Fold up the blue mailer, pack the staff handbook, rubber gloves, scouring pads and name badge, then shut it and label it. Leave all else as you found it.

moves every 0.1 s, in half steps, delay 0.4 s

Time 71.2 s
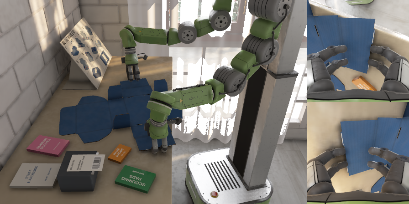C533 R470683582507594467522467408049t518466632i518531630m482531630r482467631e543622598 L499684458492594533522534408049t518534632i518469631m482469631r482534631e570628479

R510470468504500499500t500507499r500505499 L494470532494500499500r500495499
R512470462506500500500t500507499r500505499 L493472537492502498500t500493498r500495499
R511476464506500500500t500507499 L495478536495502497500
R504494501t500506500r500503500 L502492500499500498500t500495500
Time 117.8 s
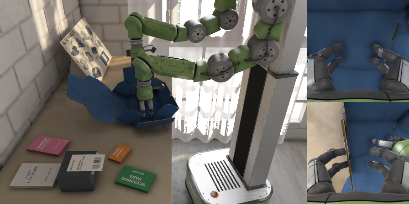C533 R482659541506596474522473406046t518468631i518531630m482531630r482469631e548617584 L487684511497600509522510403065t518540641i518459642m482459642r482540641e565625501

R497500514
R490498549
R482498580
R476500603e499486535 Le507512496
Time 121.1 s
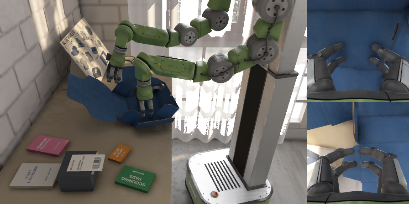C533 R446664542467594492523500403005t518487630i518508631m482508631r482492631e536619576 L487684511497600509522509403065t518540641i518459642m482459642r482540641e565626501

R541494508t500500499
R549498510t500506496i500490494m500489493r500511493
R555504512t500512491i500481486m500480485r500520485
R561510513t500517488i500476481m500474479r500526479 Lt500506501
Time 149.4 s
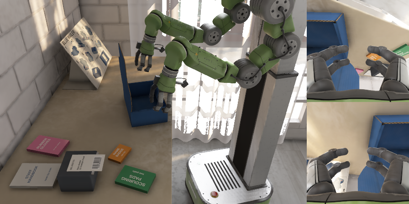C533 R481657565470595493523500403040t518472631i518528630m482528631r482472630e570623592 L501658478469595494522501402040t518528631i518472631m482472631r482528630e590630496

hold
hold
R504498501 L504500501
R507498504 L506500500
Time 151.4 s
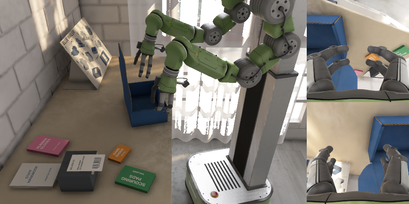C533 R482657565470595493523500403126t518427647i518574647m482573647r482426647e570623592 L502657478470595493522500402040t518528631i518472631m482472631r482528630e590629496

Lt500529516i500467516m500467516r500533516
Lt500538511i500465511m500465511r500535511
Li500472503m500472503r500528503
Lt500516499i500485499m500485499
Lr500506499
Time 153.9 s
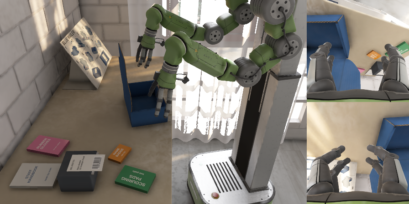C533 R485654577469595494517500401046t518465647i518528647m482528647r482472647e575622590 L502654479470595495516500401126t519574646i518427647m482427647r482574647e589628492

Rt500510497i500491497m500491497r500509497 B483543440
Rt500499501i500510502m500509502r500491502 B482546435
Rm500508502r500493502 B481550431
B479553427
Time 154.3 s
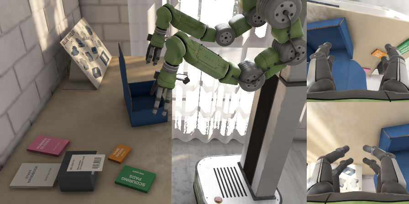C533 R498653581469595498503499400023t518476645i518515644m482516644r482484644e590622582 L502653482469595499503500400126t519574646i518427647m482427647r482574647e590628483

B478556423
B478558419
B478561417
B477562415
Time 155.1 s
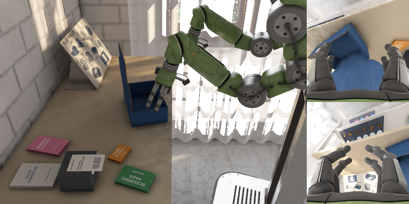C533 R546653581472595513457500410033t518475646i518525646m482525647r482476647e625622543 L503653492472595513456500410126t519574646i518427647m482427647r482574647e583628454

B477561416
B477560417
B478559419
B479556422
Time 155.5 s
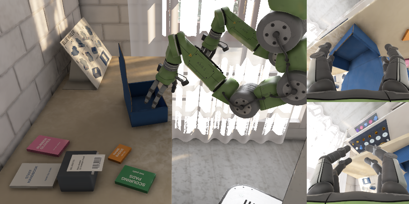C533 R567653573475595519438500421033t518475646i518525646m482525647r482476647e637622515 L506653496476595519438500422126t519574646i518427647m482427647r482574647e574628440

B480553426
B480550431
B481547435
B483543440
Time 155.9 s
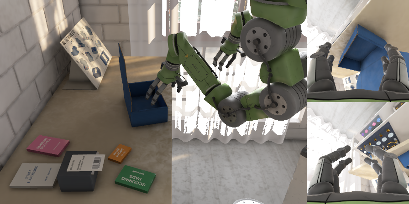C533 R587653560480595524421500438033t518475646i518525646m482525647r482476647e641622487 L509653499481595524421500439126t519574646i518427647m482427647r482574647e562628429

B485539445
B486535452
B487530458
B489525464
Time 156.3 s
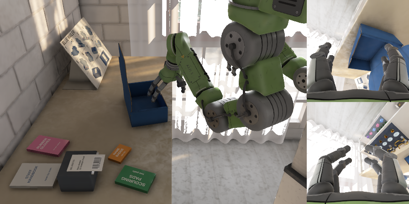C533 R600653546486595528411500455033t518475646i518525646m482525647r482476647e640622464 L512653502486595527410500455126t519574646i518427647m482427647r482574647e551628422

B491521471
B493516479
B496510486
B498504493
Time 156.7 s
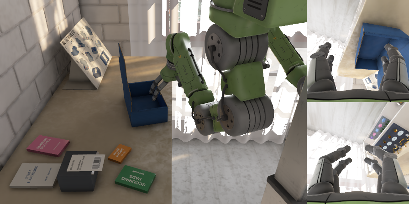C533 R608653536489595529406500467033t518475646i518525646m482525647r482476647e637622449 L514654503490595529405500467126t519574646i518427647m482427647r482574647e542628419

hold
hold
hold
hold
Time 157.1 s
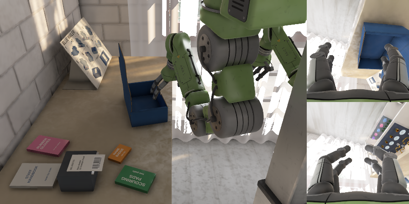C533 R610653532491595530404500471033t518475646i518525646m482525647r482476647e635622444 L515654503491595529404500472126t519574646i518427647m482427647r482574647e539628418

hold
hold
hold
hold
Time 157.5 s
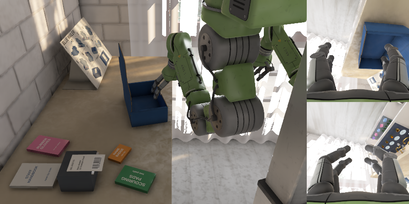C533 R611654532491595530404500471033t518475646i518525646m482525647r482476647e635622444 L516654504491595529404500472126t519574646i518427647m482427647r482574647e540628418

L491470510504500501500
L482438524508500502500
L470406536512500503500
L464392543514498503500
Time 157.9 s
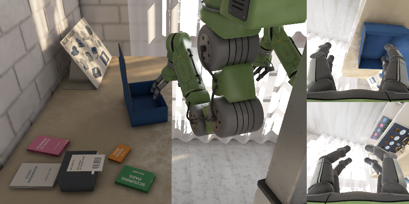C533 R610653532491595530404500471033t518475646i518525646m482525647r482476647e635622444 L516653504491595529404500472126t519574646i518427647m482427647r482574647e540628418

L462382546514492503500
L462380546514488503500
L462380546514484501500
L464380546513482499500
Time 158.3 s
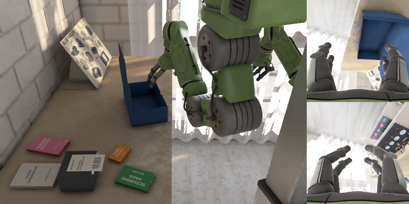C533 R610653532491595530404500471033t518475646i518525646m482525647r482476647e635622444 L509633512489592537404500471126t519574646i518427647m482427647r482574647e536621427

L464380546513482499500
L464380546513482499500e471426565
L462380546511482499500
L460380545511482499500
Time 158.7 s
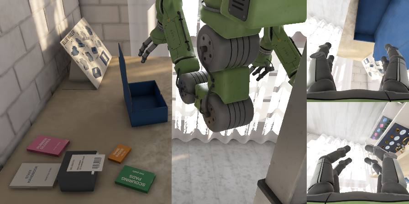C533 R610653532491595530404500471033t518475646i518525646m482525647r482476647e635622444 L500608523484589543409503460126t519574646i518427647m482427647r482574647e531606440

L456384543511482499500
L446394536511482499500
L426440506511482499500
L407498475508482500500
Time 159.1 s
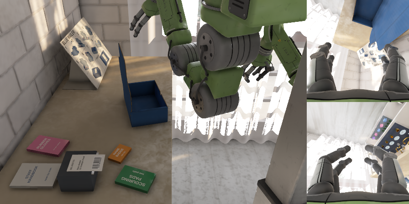C533 R610653532491595530404500471033t518475646i518525646m482525647r482476647e635621444 L493586532480586547414507450126t519574646i518427647m482427647r482574647e525588453

L397542451506480501500
L397560443503480503500
Re499498504 L402568438501482502500e464564470
L407568437500482500500
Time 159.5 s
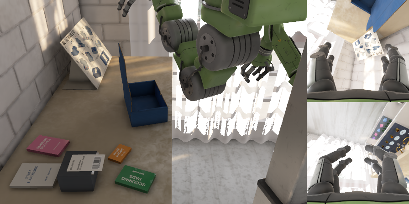C533 R610654532491595530404500471033t518475646i518525646m482525647r482476647e635621444 L475575533474584548422512438126t519574646i518427647m482427647r482574647e517577457

L413566427498480500500
L423558414498480501500
L432554400496480499500
L441548392496480499500
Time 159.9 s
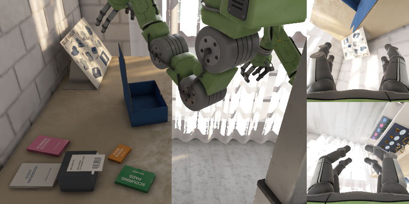C533 R610654532491595530404500471033t518475646i518525646m482525647r482476647e635621444 L456587522469583546430512430126t519574646i518427647m482427647r482574647e509589450

L446546387495480497500
L450544388493480496500
L448544388491480496500
L448544388491480496500
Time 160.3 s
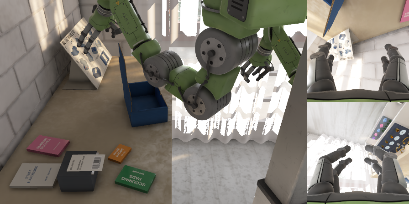C533 R610653532491595530404500471033t518475646i518525646m482525647r482476647e635621444 L441599502463584539441511420126t519574646i518427647m482427647r482574647e506598439

Re500498502 L448546388489480493500e483520463
L448546388490480491500
L446544387490480491500
L448544388490480491500
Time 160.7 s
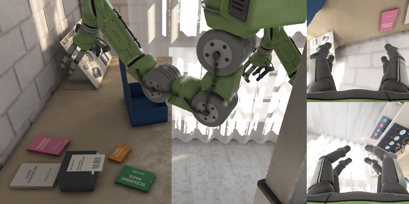C533 R610653532491595530404500471033t518475646i518525646m482525647r482476647e635621444 L429609478461587530453509412126t519574646i518427647m482427647r482574647e505603428

L448544388490478489500
L447544390491478487500
L447544390491480485500
L446544387491480485500
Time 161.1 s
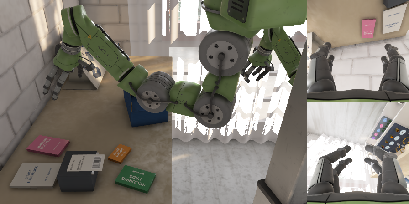C533 R610653532491595530404500471033t518475646i518525646m482525647r482476647e635621444 L416621450465592517469505405126t519574646i518427647m482427647r482574647e500606421

L446544387491480485500
L447548392493480486500
L450560403494482484500
L458574423496484484500
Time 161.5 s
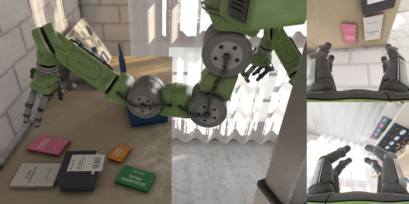C533 R610653532491595530404500471033t518475646i518525646m482525647r482476647e635621444 L406629430473596508482503402126t519574646i518427647m482427647r482574647e491604413

L468596463498490485500
L481614501497494487500
L492622533497498487500
L498618547499500487500
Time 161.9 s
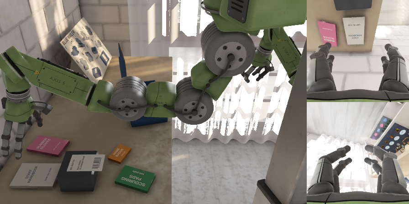C533 R610653532491595530404500471033t518475646i518525646m482525647r482476647e635621444 L396643409485599501495501400126t519574646i518427647m482427647r482574647e480601406

L501598544500500492500
L504570532499500496500
L503534519
L502508509500502500500
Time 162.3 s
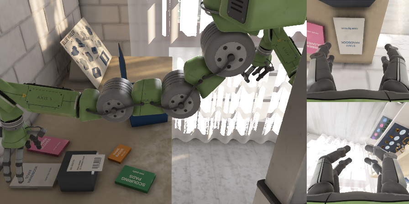C533 R610653532491595530404500471033t518475646i518525646m482525647r482476647e635621444 L393668413497600500497500400126t519574646i518427647m482427647r482574647e472602409

hold
L504498501
L504502501t500497500i500502500m500502500r500497500
L505518503t500491500i500507500m500508500r500491500
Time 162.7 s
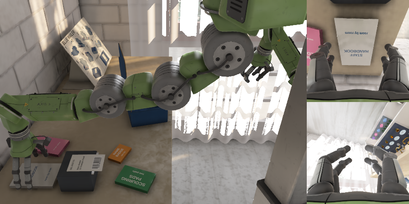C533 R610653532491595530404500471033t518475646i518525646m482525647r482476647e635621444 L393678417500600500497500400126t519574646i518427647m482427647r482574647e469601411

L506534508t500488500i500511500m500511500r500488500
L509536506t500490500i500510499m500510499r500489500
L504524501501500502500t500493500i500510499m500510499r500490500
Lt500495500i500503500m500504500r500500499
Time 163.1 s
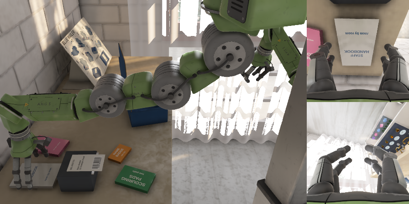C533 R610653532491595530404500471033t518475646i518525646m482525647r482476647e635621444 L393679417500600500497500400123t519569647i518430647m482431647r482569647e469601411

Lt500498500m500501500r500499500
L504500499500500500500t500501501i500509501m500509501r500491501
Lt500495502i500519501m500519501r500482501
Lt500489502i500524501m500525501r500476501
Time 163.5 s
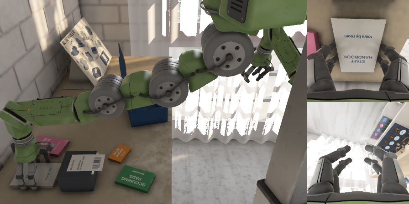C533 R610653532491595530404500471033t518475646i518525646m482525647r482476647e635621444 L394685418500600500497500400103t519559647i518440646m482441646r482560646e469602412

Li500522501m500522501
Li500520501m500521501
L503498497
L503492497
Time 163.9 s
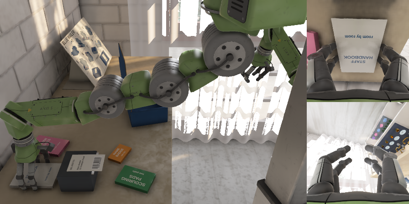C533 R610653532491595530404500471033t518475646i518525646m482525647r482476647e635621444 L394685418500600500497500400100t519559648i518443647m482444647r482559646e469602412

L504476499
L506434510501500504500
L511394523500500506500e531512508
Re499508504 L520378542501500511500
L524382560503502513500
L528390569503506513500
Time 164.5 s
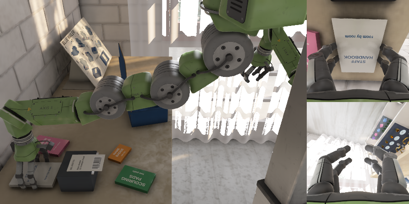C533 R610653532491595530404500471033t518475646i518525646m482525647r482476647e635621444 L394679419499600500497500400100t519559648i518444647m482444647r482559646e471603412

L527390571503510513500
L526390570502516515500
L526388570504520516500
L526386570503522513500
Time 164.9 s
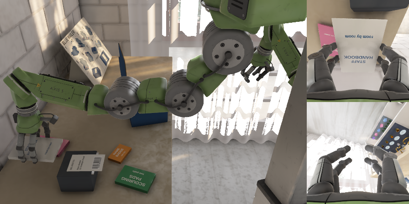C533 R610653532491595530404500471033t518475646i518525646m482525647r482476647e635622444 L398655430489599502495501400100t519559648i518444647m482444647r482559646e480605416

L527386571503522511500
L527388573503522511500
L525388572503522513500
L525386572503522511500e497452534
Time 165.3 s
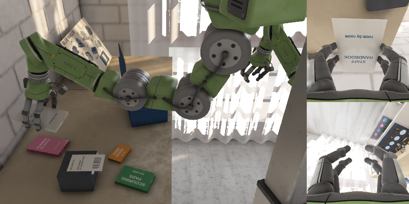C533 R610653532491595530404500471033t518475646i518525646m482525647r482476647e635622444 L403633445478597506482502402100t519559648i518444647m482444647r482559646e486600422

Re500504502 L527388571503522511500e497446534
L528388569504522509500
L530392569502520509500
L539402574502520507500
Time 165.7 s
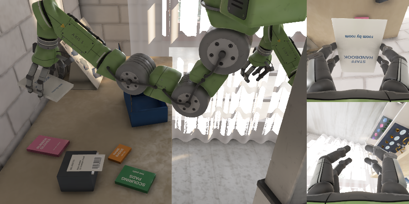C533 R610653532491595530404500471033t518475646i518525646m482525647r482476647e635622444 L408610461471595511467501406100t519559648i518444647m482444647r482559646e487590429

L552422579502522507500
L573464580505522505500
L591504581505522503500
L600530577504522501500
